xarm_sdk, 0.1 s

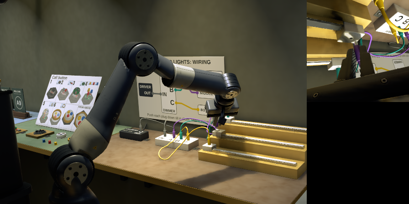R 657 -129 125, 48 49 -73, -71 70 0, 10. Base. Camera -545 -829 497, 75 63 -20, 63 -77 -7
arm.set_servo_cartesian([657.1, -128.7, 125.0, 179.7, 43.3, -135.0])
arm.set_gripper_position(79)
base.move(0.0, 0.0, 0.0)

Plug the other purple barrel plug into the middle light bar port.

arm.set_servo_cartesian([657.8, -136.1, 125.2, 179.8, 43.3, -134.9])
arm.set_gripper_position(0)
base.move(0.0, -0.1, 0.0)
